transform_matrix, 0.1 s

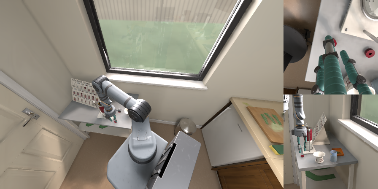R 502 -96 68, -1 0 -100, 100 -6 -1, 42. Base. Camera -13 105 989, 40 -53 -75, -80 -60 0
matrix: 0.055 0.998 -0.006 0.502 0.998 -0.055 0.002 -0.096 0.001 -0.006 -1.000 0.068; gripper: 0.042
base: 0.000 0.000 0.000

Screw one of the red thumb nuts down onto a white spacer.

matrix: 0.040 0.999 -0.003 0.501 0.999 -0.040 0.001 -0.102 0.001 -0.003 -1.000 0.059
